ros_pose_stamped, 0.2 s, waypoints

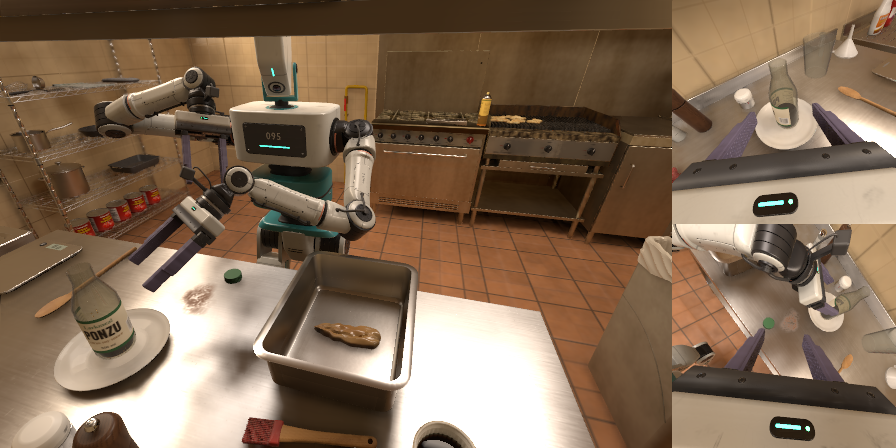R 378 -82 252, 51 25 -82, 69 -68 22, 70. L 634 -67 156, 73 -47 -50, -54 -84 0, 104. Camera 1013 435 536, -84 -24 -49, -27 96 -1
right_pose: {position: {x: 0.3780, y: -0.0822, z: 0.2516}, orientation: {x: -0.868, y: -0.397, z: -0.299, w: 0.008}}
right_gripper: {position: 0.0703}
left_pose: {position: {x: 0.6342, y: -0.0675, z: 0.1557}, orientation: {x: 0.831, y: -0.245, z: 0.479, w: 0.142}}
left_gripper: {position: 0.1036}

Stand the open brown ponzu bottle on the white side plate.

finished: true
